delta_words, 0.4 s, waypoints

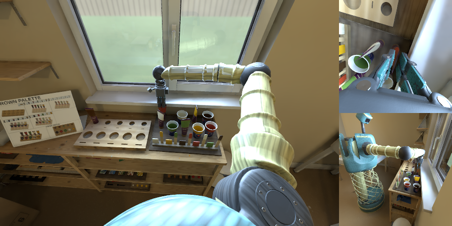R -56 568 726, 1 100 0, 9 0 100, 16. Base. Head -37 42. Camera 741, 0 67 74, 100 0 0

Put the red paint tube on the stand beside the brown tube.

R down 5 tipaway 0 B500500500
